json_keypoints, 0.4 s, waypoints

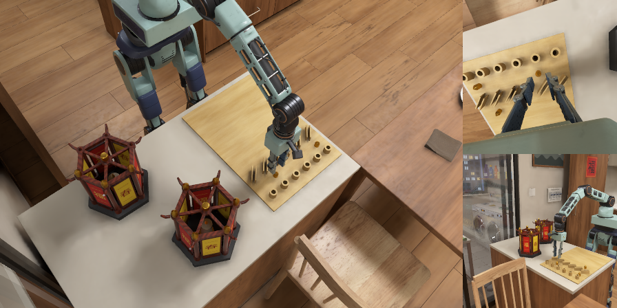R 692 -27 88, 5 0 -100, 0 -100 0, 33. Base. Camera 1043 -599 1190, -37 37 -85, 66 75 4
{"arm": {"points": [685.7, -27.2, 207.8, 692.0, -1.1, 88.0, 692.2, -53.7, 88.1]}, "base": [0.0, 0.0, 0.000]}

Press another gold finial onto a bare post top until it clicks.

{"arm": {"points": [687.4, -22.9, 189.9, 694.5, 3.4, 70.1, 694.7, -49.2, 70.1]}, "base": [0.0, -0.2, 0.000]}
